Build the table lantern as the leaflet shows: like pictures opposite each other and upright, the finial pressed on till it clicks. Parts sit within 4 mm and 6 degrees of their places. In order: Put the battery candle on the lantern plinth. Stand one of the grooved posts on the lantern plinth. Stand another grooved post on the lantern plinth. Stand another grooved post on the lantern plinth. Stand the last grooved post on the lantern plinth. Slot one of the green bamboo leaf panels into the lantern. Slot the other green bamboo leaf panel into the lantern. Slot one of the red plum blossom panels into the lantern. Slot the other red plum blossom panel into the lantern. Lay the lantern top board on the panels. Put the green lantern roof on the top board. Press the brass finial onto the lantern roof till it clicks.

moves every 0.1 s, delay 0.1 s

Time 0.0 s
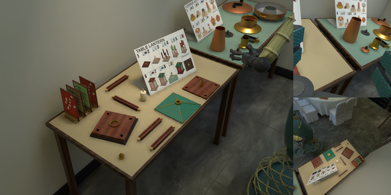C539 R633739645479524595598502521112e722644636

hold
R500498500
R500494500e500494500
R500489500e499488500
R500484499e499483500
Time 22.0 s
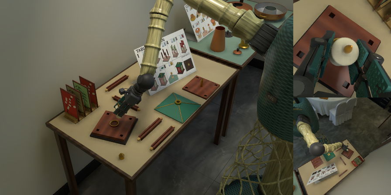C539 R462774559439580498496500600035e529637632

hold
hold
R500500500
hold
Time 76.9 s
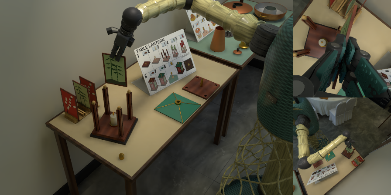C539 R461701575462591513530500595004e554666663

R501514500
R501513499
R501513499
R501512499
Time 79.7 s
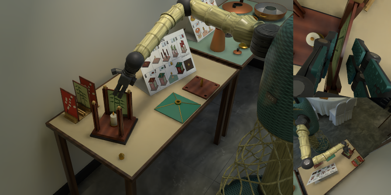C539 R462756575461591512530500595028e553675662

hold
R501486499
R500473500500500500540
R495463501500501500540
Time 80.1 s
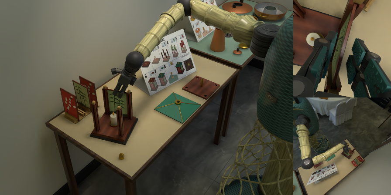C539 R462752575461591512530500595028e554674663

R487460502500502501540
R471465507501506503526
R455475512502509505500e482498487
R446486514503511506500e476500481
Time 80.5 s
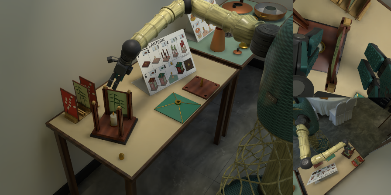C539 R452737578459590515536501593070e550672661

R443495516504512506500e474499478
R442501517504512506500e472500475
R443506517504511506500e472503474
R446512517504510506500
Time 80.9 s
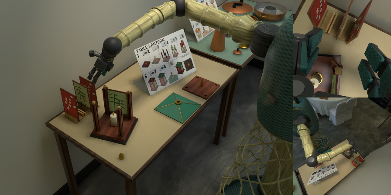C539 R427735585456586527552500586070e538672650

R451517517504508506500
R465520513502505504500
R480517509
R493510505
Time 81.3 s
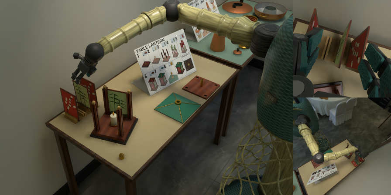C539 R409743591455583534560500580070e530674641

hold
hold
hold
R500506503499500496460
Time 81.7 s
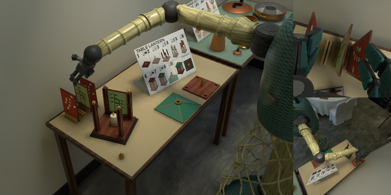C539 R408745592454582534560500580070e530674641

R500512507496500492460
R500515509494500490460
R500516509494500489500
R500518506496500493500
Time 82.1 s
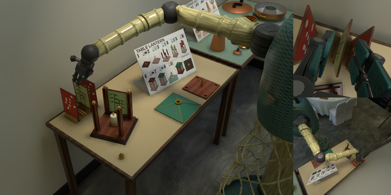C539 R408750595465589529560498580028e529676639

R501521502
R502521500
R501517500
R500510499
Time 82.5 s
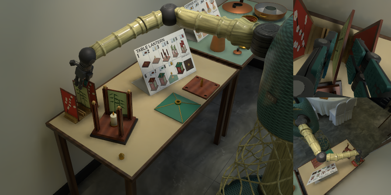C539 R408759597469591527560497580028e528678638

hold
hold
R501498500500500500472
hold
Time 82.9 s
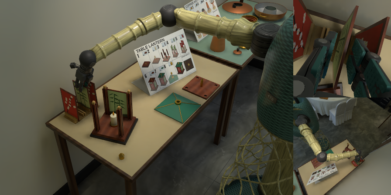C539 R408761596468591527560497580028e528678638

hold
hold
hold
hold
R501487499
